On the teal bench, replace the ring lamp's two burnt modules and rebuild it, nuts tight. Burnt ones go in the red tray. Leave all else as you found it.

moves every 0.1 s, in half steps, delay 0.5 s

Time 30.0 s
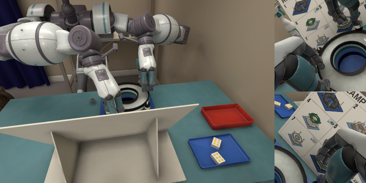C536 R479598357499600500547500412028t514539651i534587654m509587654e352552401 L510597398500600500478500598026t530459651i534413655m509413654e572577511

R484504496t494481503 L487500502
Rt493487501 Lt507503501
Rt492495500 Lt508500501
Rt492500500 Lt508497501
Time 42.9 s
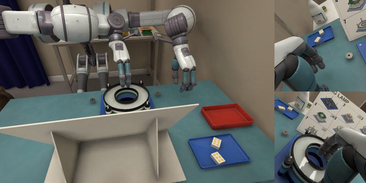C536 R486596405501599486514486402071t521512653i534604655m509604654e372532406 L549597397500600500462500593041t521473653i534412655m509411654e574553531

Lt500532498i491469497m500527452
Lt500525497i492480496m501510463
Lm501501479
Lm501500490
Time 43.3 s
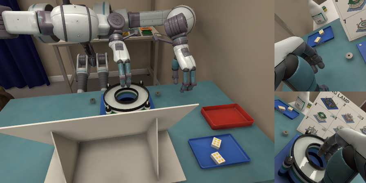C536 R486596406501599486514486402071t521512653i534604655m509604654e372532406 L549598397500600500462500593044t521475654i533407656m509415652e574553531

Lm501501494
R500506500 Lt500494501i499502500m500501497
R500526500 Lt500490501i499505501
R500548500 Lt500488501i499508501
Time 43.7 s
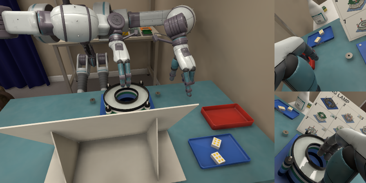C536 R486596406502599486514486402071t521512653i534604655m509604654e372532406 L549598397500600500462500593082t521511653i523372653m508445601e574553531

R499558499e503566489 Lt500489500i500507500
R499556499e497578486 Lt500489500i500506499
R499544499e503546494 Lt500489500i500505498
R500528500 Lt500489500i500505499
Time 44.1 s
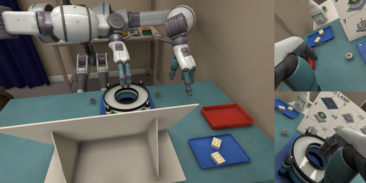C536 R486597406502599486514486402071t521512653i534604655m509604654e372532406 L549598397500600500462500593080t521511653i522375654m509446593e574553531

R500516503 Lt500489500i500507499
R500516503t500505500i500498500m500498500 Lt500489500i500509500
R500510500t500507500i500495500m500495500 Lt500489500i500511500
R500506497 Lt500491500i500511500
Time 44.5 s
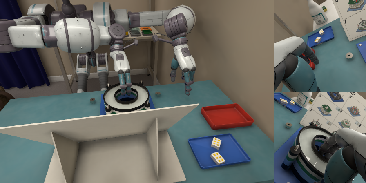C536 R486608405502599487514486402071t521512653i534604655m509604654e372543404 L549598396500600500462500593060t521496653i521387655m508446593e574553531

Rt500505500i500495500m500495500 Lt500492500i500511500
R500500500i500495500m500496500 Lt500499500i501510500
Rt500503500i500495500m500496500 Lt500499500i500505500
Rt500503500i500495500m500496500 Lt500498500i500504500
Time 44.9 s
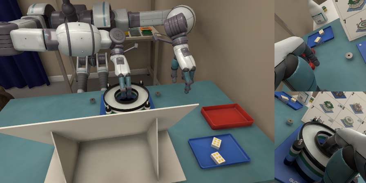C536 R486612406502599486514486402068t521514653i534603655m509603654e373546404 L549598397500600500462500593042t521483653i521396654m508446593e574553531

Rt500503500i500495500m500496500 Lt500501500i499500500
Rt500499500i500494500m500496500 Lt501492499i501509499m500500498
Rt500501500i500499500m499500500 Lt500499500i500501500m500500501
Rt501515498i499494499m499495499 Lt501493499i501506499m500500499
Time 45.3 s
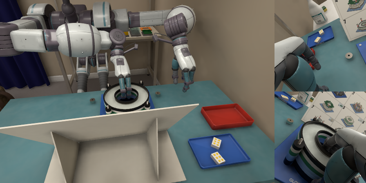C536 R486613405502599486514486402057t521520653i534598655m509597654e373546404 L549598397500600500462500593028t521475653i522407655m508446593e574553531

Rt502529494i499488497m499489497 Lt500502501i500497501m500500501
Rt503535491i498483496m500484495
hold
Rt504535491i499481496m499483495
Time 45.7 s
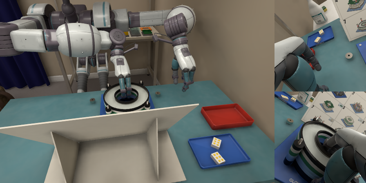C536 R486612405502599486514486402052t521520653i534592655m509593654e373546404 L549598397500600500462500593022t522472653i522413654m508446592e574553531

Ri499481496m499483495
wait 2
R500496500
R500494500
R499488501496500499500
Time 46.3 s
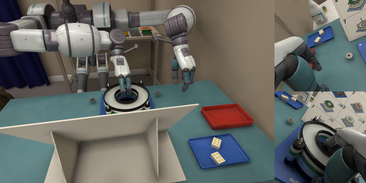C536 R486613406502599487514486402048t521524653i534592655m509592654e373546404 L549598397500600500462500593024t522473654i523411655m508446593e574553531

R500484503
R501482501
R500484500
R499484501
R499488501496500499500
hold
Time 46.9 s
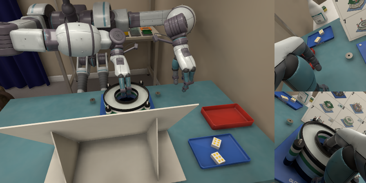C536 R486612406502599486514486402048t521524653i534592655m509592654e372546404 L549598396500600500462500593024t522473654i523411655m508446593e574553531

hold
R501482501
R501466501
R499456501494500500500
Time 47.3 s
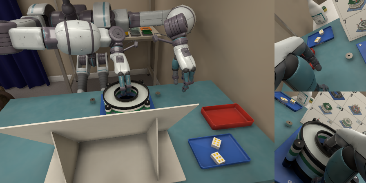C536 R486609406502599486513486402048t521524653i534592655m509592654e372545404 L549598396500600500462500593024t522473654i523411655m508446593e574553531

R499458501
R500460503
R500460500
R500454500
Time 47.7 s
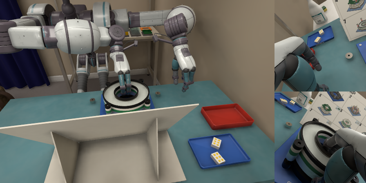C536 R486607405502599486513486402048t521524653i534592655m509592654e372544404 L549598396500600500462500593024t522473654i523411655m508446593e574553531

R492452500
R459456499
R424464493
R399476489e402498489
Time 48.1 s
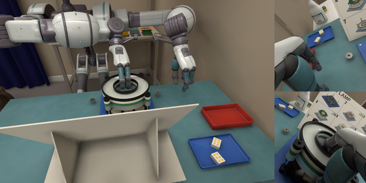C536 R486599406502599485513485402048t521524653i534592655m509592654e372539404 L549598396500600500462500593024t522473654i523411655m508446593e574553531

R392486488e394504492
R392494490e391500498
R395494490e391500503
R395494490e388498509
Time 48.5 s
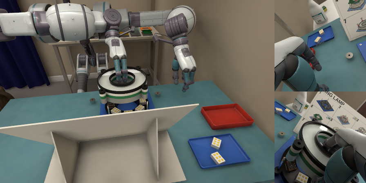C536 R481590405502599485514484402048t521524653i534591655m509592654e368534405 L549598397500600500462500593024t522473654i523411655m508446593e574553531

R392498490e386502515
R391496489e384502522
R392496490e386502529
R394494489e387504536
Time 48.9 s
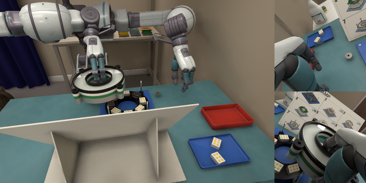C536 R460588403503599484514484402048t521524653i534591655m509592654e345534403 L549598396500600500463500593024t522473654i523411655m508446593e574553531

R398496490e389510540
R414494492e406506540
R433496494e428506534
R466496498e462500519
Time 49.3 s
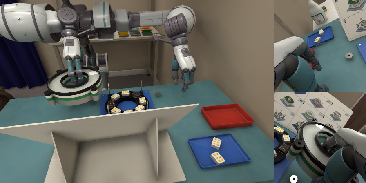C536 R434588400502599484514484402048t521524653i534591655m509592654e320536406 L549598396500600499462500593024t522473654i523411655m508446593e574553531

R490498502
hold
hold
L484478502500494500500
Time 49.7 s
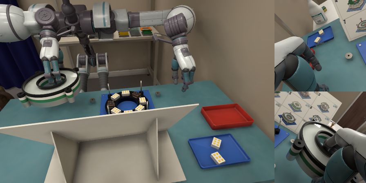C536 R414588398502599484513484402048t521524653i534591655m509592654e297538415 L549597396500600499462500593024t522473654i523411655m508446593e574553531

L463460503500488500500
L434466505500482500500
L410482507499476499500
L395494507501472499500
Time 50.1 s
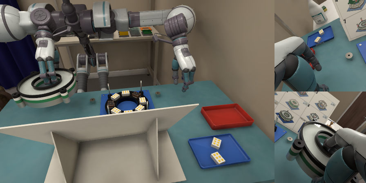C536 R411588398502599485514485402048t521524653i534592655m509592654e291538417 L549598396500600500462500593024t522473654i523411655m508446593e574552531

L393498507501470499500
L393502507501472499500
R500496500 L394506509501472499500
L400524509503472500500e467560379
